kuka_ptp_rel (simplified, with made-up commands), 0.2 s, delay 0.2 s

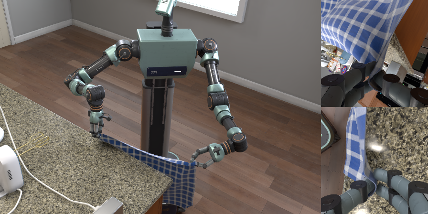R joints 6 58 120 62 -106 57, 422 -397 990, 10 0 -100, 86 -50 8, 0, tips 0 -7 147, 12 7 148, -12 8 148. L joints 48 2 43 72 -86 -152, 671 36 994, 10 -94 -34, 88 24 -41, 0, tips 0 7 146, 12 -2 147, -12 -3 147. Torso joints 739. Camera 1742 -362 2061, -81 17 -56, 17 98 6

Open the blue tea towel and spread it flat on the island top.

R: PTP_REL {A1 1.83, A2 -0.94, A3 -4.57, A4 -3.55, A5 1.10, A6 -5.69}
L: PTP_REL {A1 0.78, A2 -1.72, A3 -3.30, A4 -0.08, A5 2.66, A6 6.32}
